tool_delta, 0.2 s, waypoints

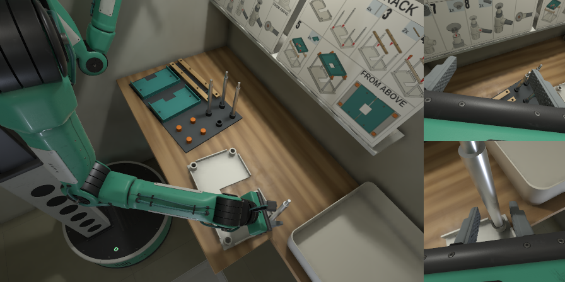R 239 733 221, 79 60 14, 18 0 -98, 45. L -63 377 869, 88 48 3, 0 6 -100, 110. Base. Camera 1610, 5 83 55, 100 -6 0

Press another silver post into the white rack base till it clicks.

R499500488500500500500 L500500500 B500500500
